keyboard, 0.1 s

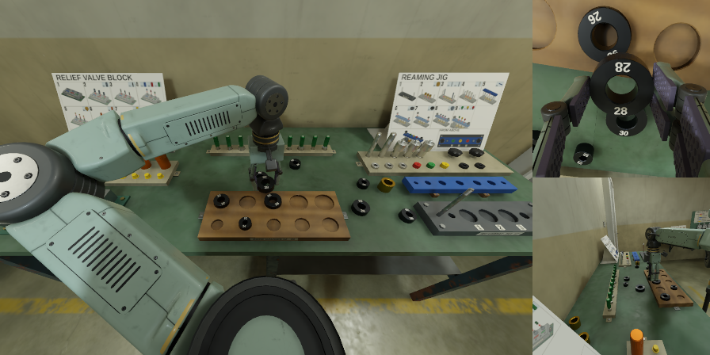R -2 391 364, 0 100 1, -99 0 -16, 55. Base. Head 0 46. Camera 475, 0 72 69, 100 0 0

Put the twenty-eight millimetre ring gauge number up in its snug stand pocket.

> d22 s7 x9
